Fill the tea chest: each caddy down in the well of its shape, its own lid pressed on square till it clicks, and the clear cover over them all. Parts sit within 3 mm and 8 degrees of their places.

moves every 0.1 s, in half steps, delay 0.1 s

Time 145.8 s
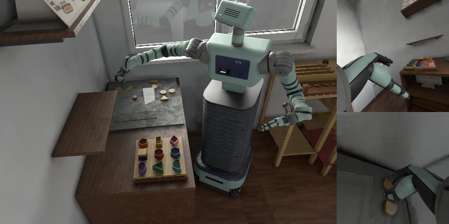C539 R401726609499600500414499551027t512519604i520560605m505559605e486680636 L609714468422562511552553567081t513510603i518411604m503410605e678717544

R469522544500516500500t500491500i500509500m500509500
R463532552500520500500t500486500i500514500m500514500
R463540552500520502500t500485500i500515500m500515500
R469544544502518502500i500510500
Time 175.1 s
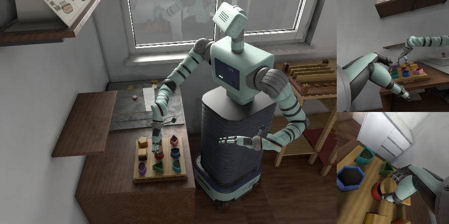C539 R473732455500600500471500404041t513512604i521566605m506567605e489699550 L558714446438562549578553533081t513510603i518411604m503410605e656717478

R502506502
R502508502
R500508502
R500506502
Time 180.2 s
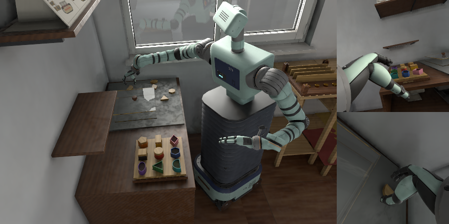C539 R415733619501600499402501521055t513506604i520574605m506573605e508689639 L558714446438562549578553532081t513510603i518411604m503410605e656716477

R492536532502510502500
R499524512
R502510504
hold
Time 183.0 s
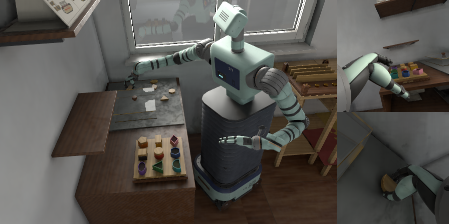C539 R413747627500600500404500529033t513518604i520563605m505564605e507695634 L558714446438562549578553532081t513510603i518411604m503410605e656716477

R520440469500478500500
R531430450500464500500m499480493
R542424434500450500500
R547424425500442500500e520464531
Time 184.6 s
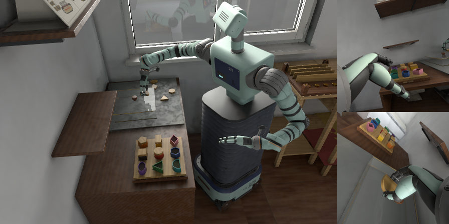C539 R450721566499600501475500403032t513517604i520562605m505563605e506683640 L558714446438562549578553532081t513510603i518411604m503410605e656717477

R549490421498440498500e451510455
R549492421498440500500e449514447
R549492419498438500500e448516439
R549492419498438500500e446516431
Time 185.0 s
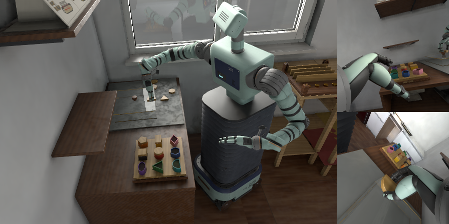C539 R461720549499600501521501402032t513517604i520562605m505563605e496686631 L558714446438562549578553532081t513510603i518411604m503410605e656717477

R549494419498438498500e449516423
R549494419500440498500e449514415
R549494421500440500500
R549496421498440500500
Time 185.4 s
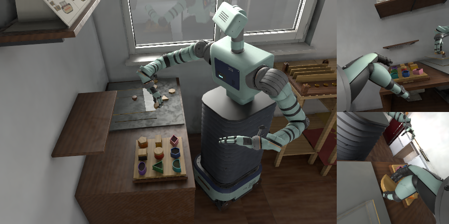C539 R471719531500600501564500423032t513517604i520562605m505563605e485689614 L558714446438562549578553532081t513510603i518411604m503410605e656717477

R549496421498440500500
R549496421500440500500
R549498421500440500500
R549500425498442500500
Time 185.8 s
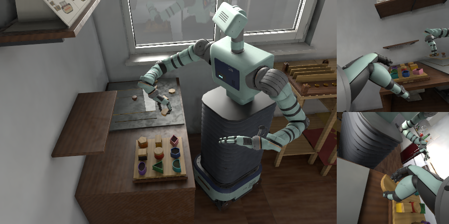C539 R482719513500600500592500460032t513517604i520562605m505563605e477689591 L558714446438562549578553532081t513510603i518411604m503410605e656717477

R542500434498450500500e500498400
R535502446500458500500e505498414
R527502460500468502500
R518502473498480502500
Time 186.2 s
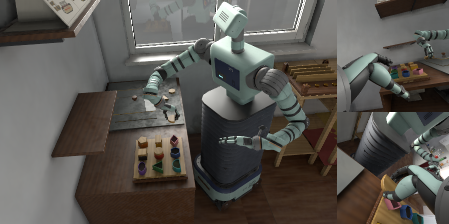C539 R491720499500600501600500497032t513517604i520562605m505563605e476688569 L558714446438562549578553533081t513510603i518411604m503410605e656716478

R509500489498490500500
R504498500
hold
hold
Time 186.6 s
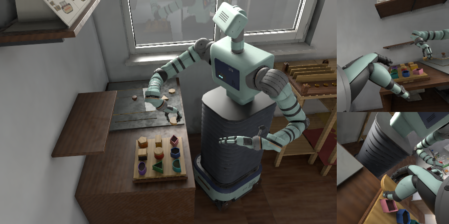C539 R493721496500600500600500504032t513517604i520562605m505563605e476688563 L558714446438562549578553532081t513510603i518411604m503410605e656717478

hold
hold
R500498502
R500498504
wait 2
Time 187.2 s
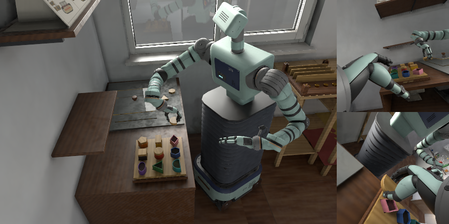C539 R492721497500600500600500503032t513517604i520562605m505563605e476688564 L558714446438562549578553532081t513510603i518411604m503410605e656717477

hold
B502503500
B506511500
B512521500
B518531501
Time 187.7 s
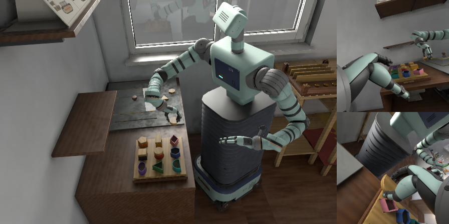C539 R492721495500600499600500503032t513517604i520562605m505563605e477688561 L558714444438562549578553532081t513510603i518411604m503410605e656717475

B522541502
B526548501
B529551501
B530553502
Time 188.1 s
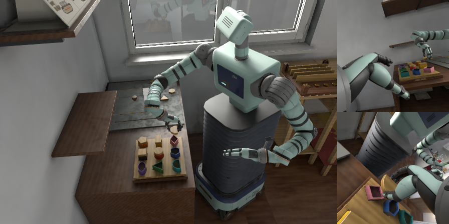C539 R494721474500600500600500504032t513517604i520562605m505563605e478688541 L560714424438562549578553533081t513510603i518411604m503410605e657717455

B529553502
B528550501
B525544501
B520536501
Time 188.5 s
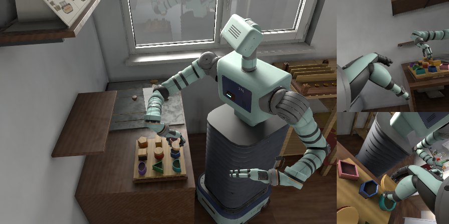C539 R495721447500600500600500504032t513517604i520562605m505563605e479688514 L561714397438561549578553533081t513510603i518411604m503410605e659717430

B514526501
B508515500
hold
hold
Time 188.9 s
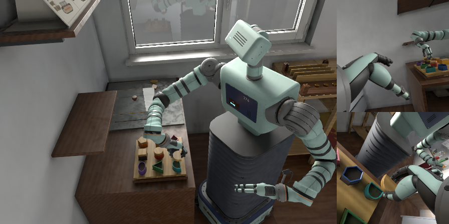C539 R496721433500600500600500504032t513517604i520562605m505563605e479688501 L563714382438561549578553533081t513510603i518411604m503410605e660716416

hold
hold
hold
Rt502533488m500484495
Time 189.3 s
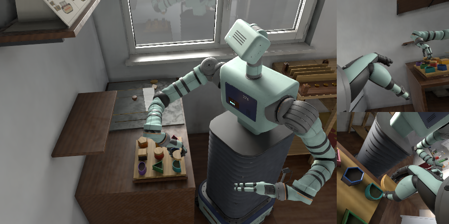C539 R496721434500600500600500504032t513517604i520562605m505563605e479688500 L562714384438562548578553533081t513510603i518411604m503410605e660717416

hold
hold
R500508506
R500522506
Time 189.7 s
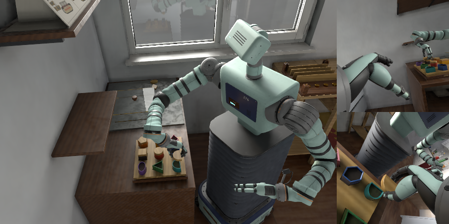C539 R496721434500600500600500504032t512518604i520562605m506563605e479688500 L562714383438562548578553533081t513510603i518411604m503410605e660717416

R500532506t504532488i498483496
R498536508
R498530508
R500520506
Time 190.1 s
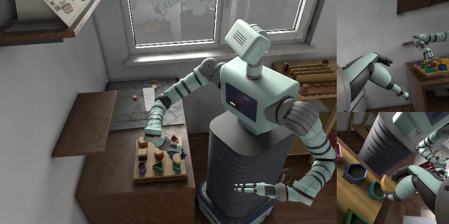C539 R495728435500600500600500504032t511517604i520562605m507563605e481692502 L562714383438562548578553533081t513510603i518411604m503410605e660717416

R500508504t504531489i498484496
hold
Rt505530489m498484495
hold
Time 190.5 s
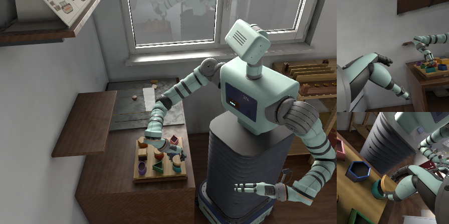C539 R495731435500600500600500504032t511517604i520562605m507563605e482694502 L562714383438562548578553533081t513510603i518411604m503410605e660717416

R502498502
R500502502
R500506500
R500508500500502502500
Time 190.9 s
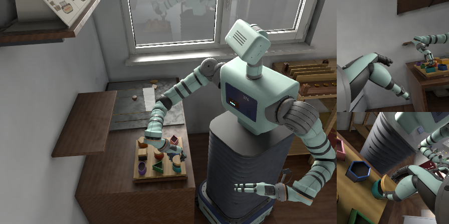C539 R495731435500600500600500504032t513517604i520562605m505563605e482694502 L562714383438562548578553533081t513510603i518411604m503410605e660717416

R500508500
R502508502
R502508502
R500506502
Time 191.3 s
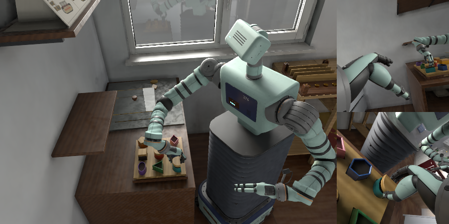C539 R495734435499600500600500503032t513517604i520562605m505563605e483695502 L562714383438562548578553533081t513510603i518411604m503410605e660717416

R500506502
R502508502
R502508502
R500508502t503532488
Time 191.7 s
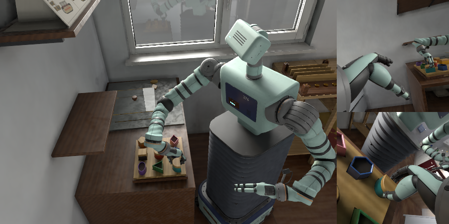C539 R495736435499600500600501504032t513517604i520562605m505563605e484696502 L562714383438562548578553533081t513510603i518411604m503410605e660717416

R500512502
R500516502t503534486i498483495m500484494
R500518502500500500500t504536485i498481495m500483494
Rt504537485m499482494
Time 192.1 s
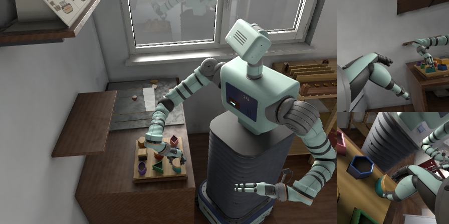C539 R495737435500600500600500503032t513517604i520561605m505562605e484697502 L563714383438562548578553533081t513510603i518411604m503410605e660717416

hold
R500514502t504538484
hold
Rt502530490i499486496m500487496
R500508502t501510498i500495499m500495499
R500502502t500499500i500501500m500501500
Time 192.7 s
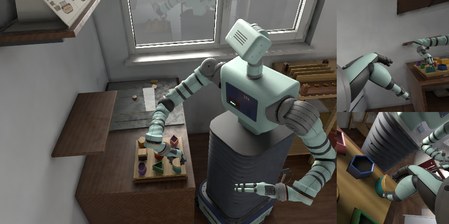C539 R495737435500600499600500504032t513516604i520561605m505562604e485697502 L563714383438562548578553533081t513510603i518411604m503410605e660717416

R500500502t500499500i500501500
R500498502t500499500i500502500m500501500
R502496502t500498500i500502500m500501500
R502492502t500494500i500505500m500505500
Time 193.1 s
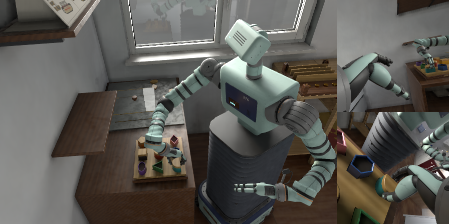C539 R495737435500600500600500504037t513514604i520564605m505564604e484697502 L562714383438562548578553533081t513510603i518411604m503410605e660717416

R502476504t500490500i500509500m500511500
R499460510500504500500t500493500i500507500m500509500
R496458532500520500500m500504500e489492543
R490464560500536498500m500499500e493504582
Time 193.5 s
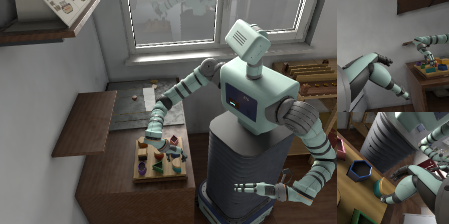C539 R495731437499600500600501500054t513506604i520572605m505574605e482694503 L562714383438562548578553533081t513510603i518411604m503410605e660717416

R487476583500548498500m500499501e501508612
R484486595500558500500t500501500e516510629
R484490599500560498500
R486494599500560498500
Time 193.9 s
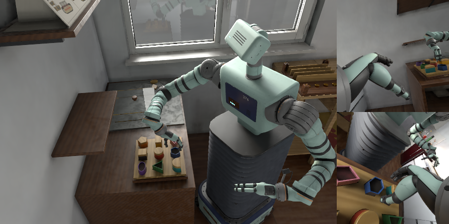C539 R491727455499600499592501461054t513506604i520572605m505573605e483696527 L562714383438562548578553533081t513510603i518411604m503410605e660717416

R486494599500560498500
R484494599500560498500e561486622
R484496597502560500500e571482613
R486496597502560500500e580474605
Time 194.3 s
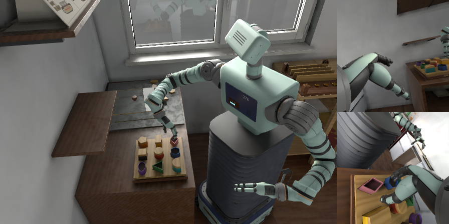C539 R487726477500600499565500424054t513506604i520572605m505573605e494694556 L562714383438562548578553533081t513510603i518411604m503410605e660717416

R486494597500560498500e588470596
R486496597500560498500e593474582
R484498597502560500500e598480568
R484498597502560500500e603488554
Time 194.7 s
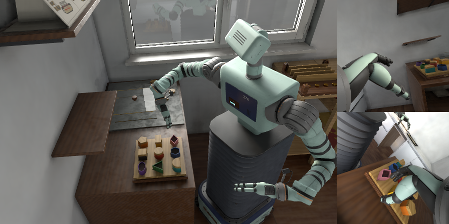C539 R484725498500600499524499403053t513506604i520572605m505573605e513688578 L562714383438562548578553533081t513510603i518411604m503410605e660717416

R486496597502560500500e604492542
R486498597502560500500e600496530
R484498599502560500500e593498520
R484498599502560500500e587500511
